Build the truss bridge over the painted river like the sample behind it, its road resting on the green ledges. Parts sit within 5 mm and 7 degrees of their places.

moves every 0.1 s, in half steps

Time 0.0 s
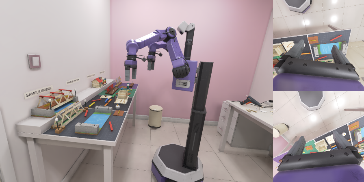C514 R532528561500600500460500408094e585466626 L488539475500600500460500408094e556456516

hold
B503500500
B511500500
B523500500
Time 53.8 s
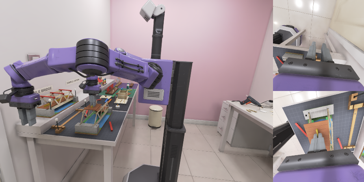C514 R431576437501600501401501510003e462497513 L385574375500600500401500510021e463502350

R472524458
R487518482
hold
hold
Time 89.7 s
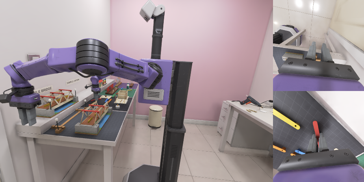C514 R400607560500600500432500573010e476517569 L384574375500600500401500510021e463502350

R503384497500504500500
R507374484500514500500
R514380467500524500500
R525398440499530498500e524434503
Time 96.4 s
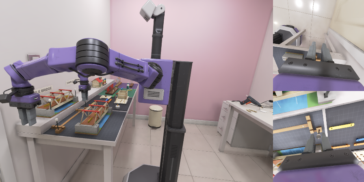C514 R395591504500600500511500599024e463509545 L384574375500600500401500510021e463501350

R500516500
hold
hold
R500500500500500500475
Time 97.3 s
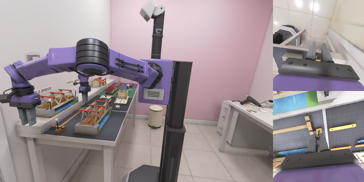C514 R395593504500600500511500599013e463510545 L385574375500600500401500510021e463501350

R500480500
R502460499498500501500
R507434499
R520420496
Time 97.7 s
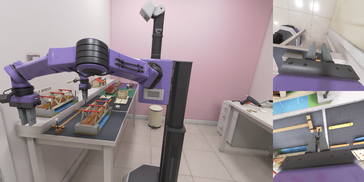C514 R396586504499600500511500599013e464507546 L384574375500600500401500510021e463501350

R546420490
R572432484500500500500
R600454479
R617474475498500501500
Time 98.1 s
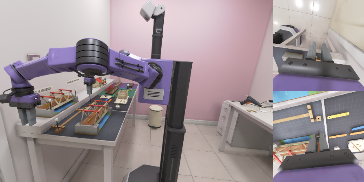C514 R408575501498600500511500599013e469498553 L385574375500600500401500510021e463501350

R626490473
R629498470e540472542
R629500470499498498500
R627502471
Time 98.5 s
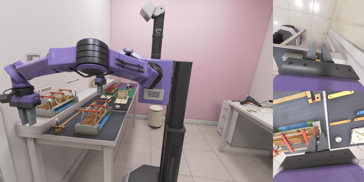C514 R430574496497600499510501599013e476493561 L385574375500600500401500510021e463502350

R619504473498500501500
R607510475
R580514483
R552516488
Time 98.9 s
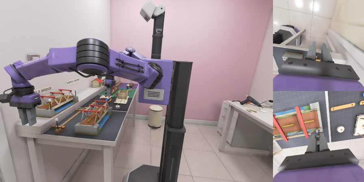C514 R447576492496600498510502599013e481491565 L385574375500600500401500510021e463502350

R526512494
hold
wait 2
R500500500
hold
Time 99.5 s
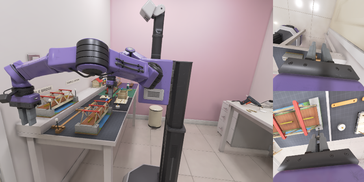C514 R449577492497600498510502599013e480491565 L385574375500600500401500510021e463502350

hold
R500502500
R500508500
R500512500502498499500
R500514500
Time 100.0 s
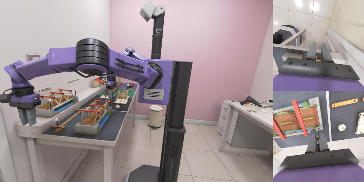C514 R449578492497600499510502599013e480492565 L385574375500600500401500510021e463502350

R500514500503500500500
R499514498503500500500
R500514500
R500514500
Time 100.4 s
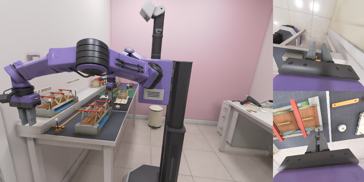C514 R449581491497600500510500600013e478492563 L385574375500600500401500510021e463502350

R500514500
R500514500
R500514500
R500514500
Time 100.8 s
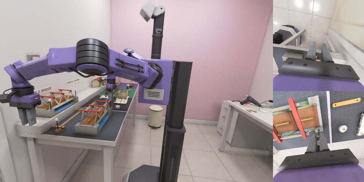C514 R449583491497600500510500600013e478493563 L385574375500600500401500510021e463502350

R500514500
R500514500
R500514500
R500510500
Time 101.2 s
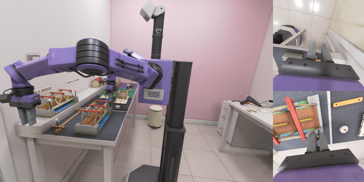C514 R449586491497600500510500600013e477495563 L385574375500600500401500510021e463502350

hold
hold
hold
R501500502500500500512
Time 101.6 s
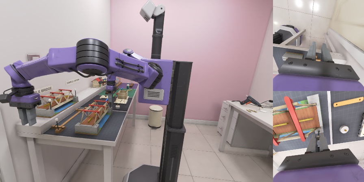C514 R449586491497600500510500600014e476495563 L385574375500600500401500510021e463502350

hold
hold
R500500500
hold
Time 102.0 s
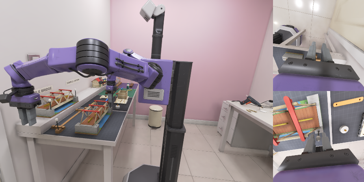C514 R449586492497600500510500600025e477495563 L385574375500600500401500510021e463502350

hold
hold
hold
R500482500 L501500520
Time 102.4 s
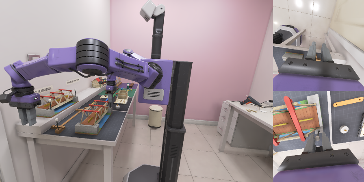C514 R449586492497600500510500600025e476495563 L385574375500600500401500510021e463502350

R501462502 L502502543
R502446512 L503506576
R502442527 L506508597
R504452551500500497500 L506508613e468490543
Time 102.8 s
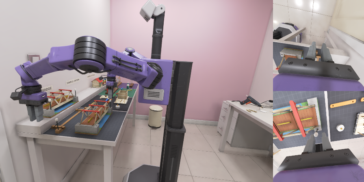C514 R449577494497600500510500600025e480492565 L385575388500600500401500510021e460500354

R506466573 L505508618500500500504e465492548
R508484584500500494500 L505508618e464492554
R507492580 L507512617e465492558
R506500563 L507522604e467498557
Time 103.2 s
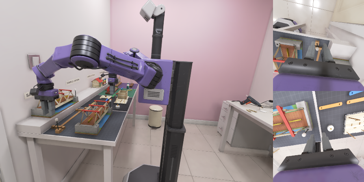C514 R451574508499600500510500600025e491491575 L386577409500600499401500510025e453498363

R503500541 L504530586e470506549
R502500522 L502534556
L502530530
L501520510
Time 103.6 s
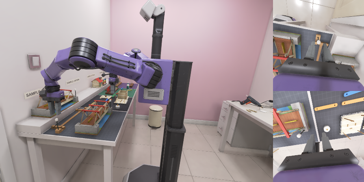C514 R451574512500600500510500600025e495492578 L386583418500600500401500510025e449499370

hold
hold
hold
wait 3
L500514500
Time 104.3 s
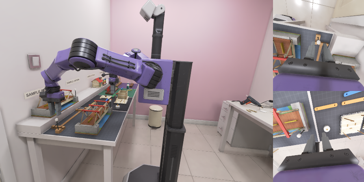C514 R451574512500600500510500600025e495492578 L386583418500600500401500510025e449500370

L500528503
L500542503
L498544501
L500540500
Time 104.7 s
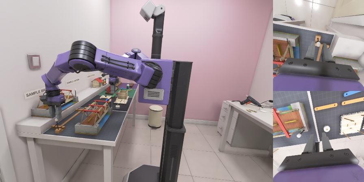C514 R451574512500600500510500600025e495492578 L386589419500600500401500510025e448502371

L501530502
L501516502
hold
L500502500
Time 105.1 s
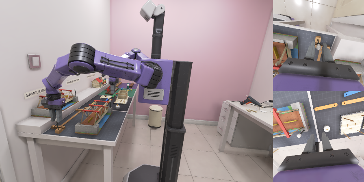C514 R451574512500600500510500600025e495492578 L386593419500600500401500510025e447504372

L500500500500500500475
hold
hold
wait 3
L500480500
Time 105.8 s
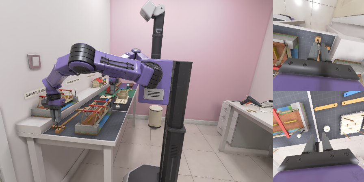C514 R451574512500600500510500600025e495492578 L386593419500600500401500510013e447504372

L502460499
L507434499e516472484
L520422502e523464478
L547420503e533456467
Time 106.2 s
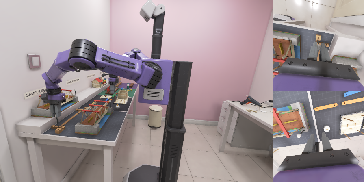C514 R451574512500600500510500600025e495492578 L387584419500600500401500510013e449500370

L576432504498500501500e542452457
L605454503e548458449
L620476503497500500500e552468443
L629492504
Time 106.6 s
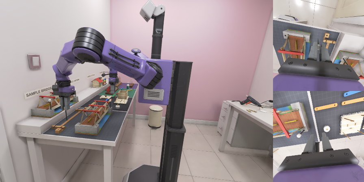C514 R451574512500600500510500600025e495492578 L403575419498600499401498510013e457492361

L632498504497500500500
L633500506
L633502506e543490461
L624504505497500500500e537496466
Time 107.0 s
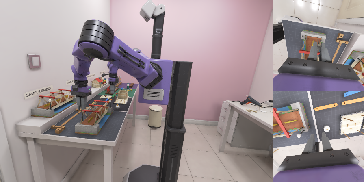C514 R451574512500600500510500600025e495492578 L425574420497600498401497510013e466489353

L610510504
L582514501
L554518502
L527514501
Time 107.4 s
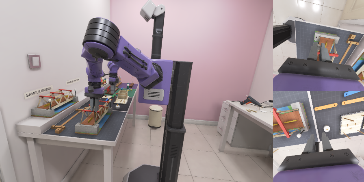C514 R451574512500600500510500600025e495492578 L441576421497600497401497510013e470488350

hold
hold
hold
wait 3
L500502500
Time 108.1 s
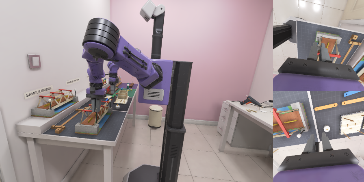C514 R451574512500600500510500600025e495492578 L442577421498600497401498510013e470489350

L500506500
L500512500501500502500
L500514500
L500514500
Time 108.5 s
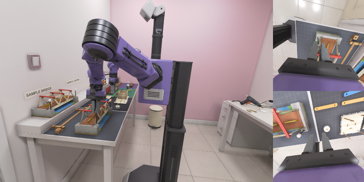C514 R451574512500600500510500600025e495492578 L442579421497600498401497510013e469489350

L501514502
L500514500501500502500
L500514500
L500514500
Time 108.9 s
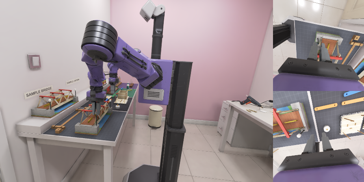C514 R451574512500600500510500600025e495492578 L442581421496600498401497510013e468490350

L500514500
L500514500
L500514500
L500514500
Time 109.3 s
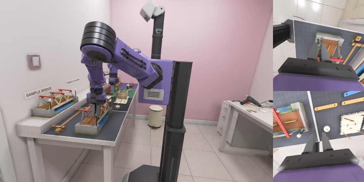C514 R451574512500600500510500600025e495492578 L442584421496600498401497510013e467491351

L500514500
L500514500
L500510500
hold
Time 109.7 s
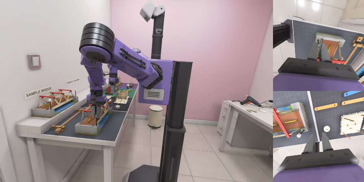C514 R451574512500600500510500600025e495492578 L442586421496600498401497510013e466491351

hold
L500502500500500500512
hold
hold
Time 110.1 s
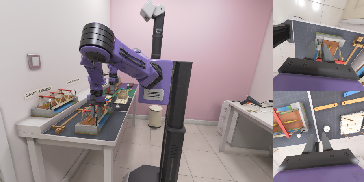C514 R451574512500600500510500600025e495492578 L442586421496600498401497510025e466491352

hold
hold
hold
hold
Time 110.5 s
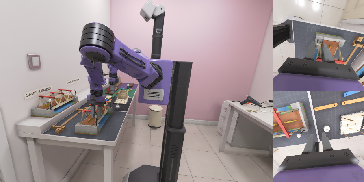C514 R451574512500600500510500600025e495492578 L442586421496600498401497510025e466491352

L500478500e509500489
L502456499
L501430492
L499418480
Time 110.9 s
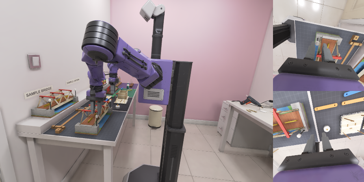C514 R451574512500600500510500600025e495492578 L442578420496600498401496510025e469490349

L497422456500500497500
L495434431502500496500
L493450417503498495500e576568429
L493462417503500495535e567592433
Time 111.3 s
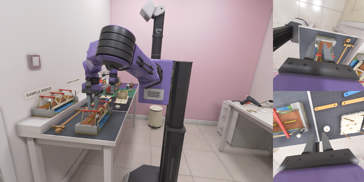C514 R451574512500600500510500600025e495492578 L441567409498600500400498510025e482495339

L494476434500500494500e545586451
L495486454e527562473
L498494476
hold
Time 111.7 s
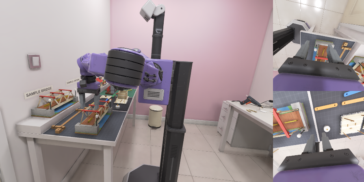C514 R451574512500600500510500600025e495492578 L440564402500600501400500510060e488507332

hold
hold
hold
hold
